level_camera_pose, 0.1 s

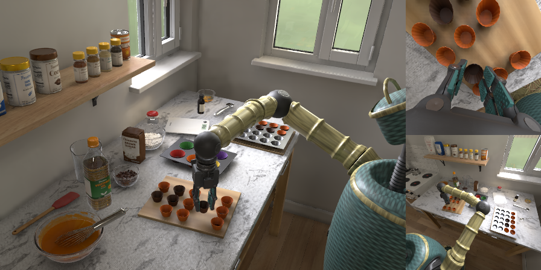R 35 831 1033, -1 100 0, 98 1 22, 38. Base. Camera 913, 2 48 88, 100 -4 0
R509708508499600500598501522038 B500500500

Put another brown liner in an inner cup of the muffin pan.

R510706510500600500598500522037
